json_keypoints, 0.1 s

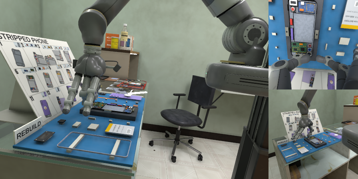R 540 256 49, 0 0 -100, -30 95 0, 16, tips 0 -21 158, 30 124 157, 0 19 160, -30 123 158. Base. Camera 192 749 240, 34 -92 -21, -93 -37 10
{"arm": {"points": [540.7, 255.3, 169.3, 545.7, 238.6, 49.2, 534.9, 272.8, 49.4], "thumb": [0.0, -20.6, 157.9], "index": [30.3, 124.4, 157.0], "middle": [0.0, 18.5, 160.3], "ring": [-30.3, 123.3, 158.4]}, "base": [0.0, 0.0, 0.000]}

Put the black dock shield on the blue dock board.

{"arm": {"points": [547.8, 304.9, 169.1, 553.5, 287.2, 49.1, 541.2, 323.1, 49.2], "thumb": [0.0, -22.0, 157.9], "index": [30.3, 124.7, 156.7], "middle": [0.0, 19.4, 160.3], "ring": [-30.3, 124.6, 157.6]}, "base": [0.1, 0.0, 0.000]}
